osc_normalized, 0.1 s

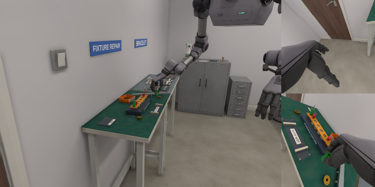R 256 -392 81, 5 -2 -100, 92 -40 5, 11, tips 15 34 124, 22 60 125, 5 59 125, -11 40 60, -27 38 54. L 381 348 206, 0 0 -100, -100 0 0, 96, tips 15 12 123, 26 -105 124, 5 -106 125, -16 -106 122, -40 -102 103. Base. Camera 1158 557 476, -59 -75 -30, -79 62 1

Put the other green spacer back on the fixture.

[0.059, -0.035, 0.105, -0.003, 0.004, -0.111, 1.00, 0.000, 0.000, 0.000, 0.000, 0.000, 0.000, 0.000, 0.000, 0.000, 0.000, 0.006, -0.009, 0.000, 0.000, 0.000, 0.000, 0.000, 0.000, 0.000, 0.000, 0.000, -1.00, 0.000, 0.000, 0.000, 0.000, 0.000, 0.000, 0.000, 0.000, 0.000, 0.000, 0.000, 0.000, 0.000, 0.000, 0.000, 0.000, 0.000, 0.000]
